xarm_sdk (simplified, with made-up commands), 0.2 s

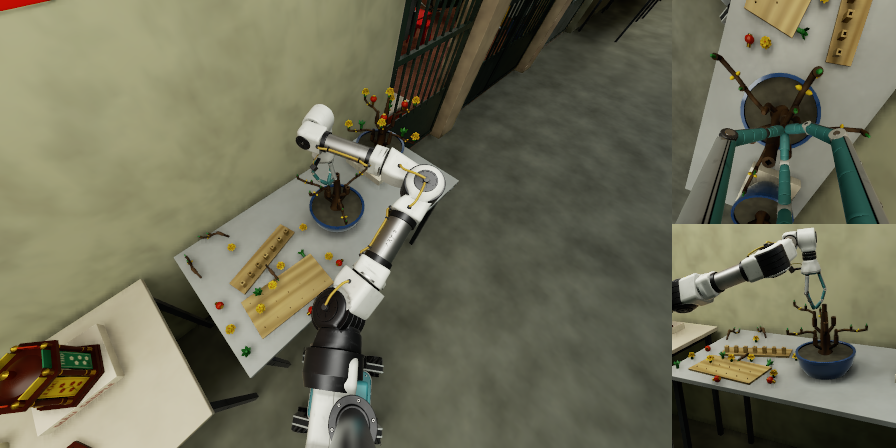R 139 -745 297, -6 -5 -100, 70 -71 -1, 2, tips 0 -6 199, 8 4 198, -5 4 199. Base. Head -83 58. Camera 30 -81 1054, 6 -52 -85, -99 -12 0
arm.set_servo_cartesian([139.3, -744.8, 296.7, -179.4, 4.7, 44.9])
arm.set_gripper_position(8)
arm.move_thumb(0.0, -6.2, 198.8)
arm.move_index(7.7, 3.6, 198.3)
arm.move_middle(-5.5, 4.5, 198.9)
base.move(0.0, 0.0, 0.0)
head.move(-83.4, 57.8)

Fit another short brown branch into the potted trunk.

arm.set_servo_cartesian([138.4, -743.3, 299.7, -179.5, 4.7, 44.9])
arm.set_gripper_position(51)
arm.move_thumb(0.0, -10.9, 199.7)
arm.move_index(9.3, 5.8, 199.6)
arm.move_middle(-10.1, 6.0, 199.7)
base.move(-0.1, 0.2, 0.0)
head.move(-83.3, 57.8)
